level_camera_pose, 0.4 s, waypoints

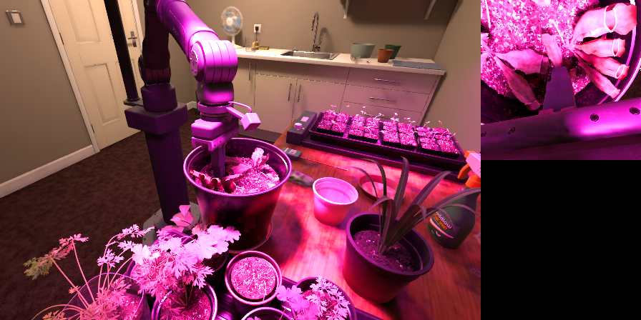R -44 293 433, 1 100 -9, -45 -8 -89, 0. Camera 476, 1 52 85, 100 -1 0
R489573358501600491455492411000

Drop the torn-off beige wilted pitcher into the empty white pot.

R489570358500600491453492412030
